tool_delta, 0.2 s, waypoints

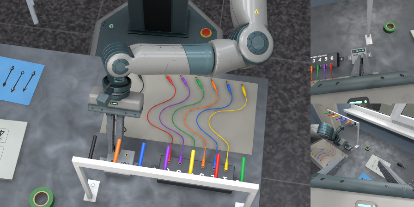R -373 1003 746, 27 65 -71, -94 2 -33, 128. L -127 1237 531, -8 86 -50, -98 1 18, 7. Camera 1298, -2 88 47, 100 2 0

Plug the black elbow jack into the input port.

R500500500500500500500 L499502501500500500493
